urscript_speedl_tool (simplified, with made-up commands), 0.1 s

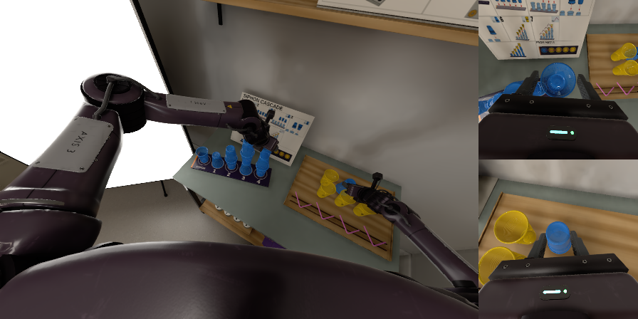R 545 720 339, 16 72 67, 97 0 -23, 47. L 121 538 449, 34 83 45, 79 0 -61, 78. Base. Camera 1564, 0 83 56, 100 0 0

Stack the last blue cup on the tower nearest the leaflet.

right: speedl(in_tool([0.023, 0.000, -0.023, 0.00, 0.00, 0.00]), a=5)
right: rq_move(146)
left: speedl(in_tool([0.016, 0.000, -0.020, 0.00, 0.00, 0.00]), a=5)
left: rq_move(75)
set_base([0.000, 0.000, 0.00])
